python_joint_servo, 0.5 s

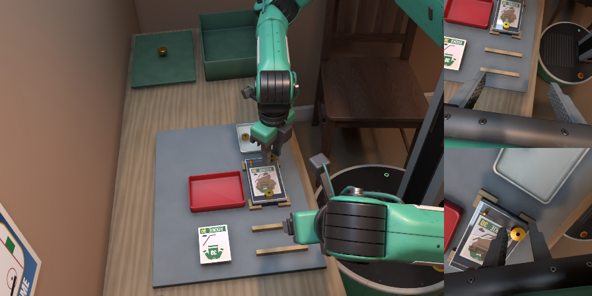R joints 53 0 -80 83 -128 94 129, 491 127 852, 1 0 -100, -78 -62 0, 30. L joints 11 57 -2 98 -84 98 -78, 489 426 986, -3 -61 -79, -100 6 -1, 90. Torso joints 727. Camera 680 830 1603, -7 -71 -70, -99 15 -6
right.servo_j([0.928, 0.007, -1.390, 1.446, -2.239, 1.634, 2.256])
right.gripper.move(0.030)
left.servo_j([0.189, 0.987, -0.027, 1.717, -1.471, 1.709, -1.363])
left.gripper.move(0.090)
torso.move(0.727)

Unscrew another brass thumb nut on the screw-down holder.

right.servo_j([0.929, 0.005, -1.390, 1.443, -2.238, 1.636, 2.260])
right.gripper.move(0.000)
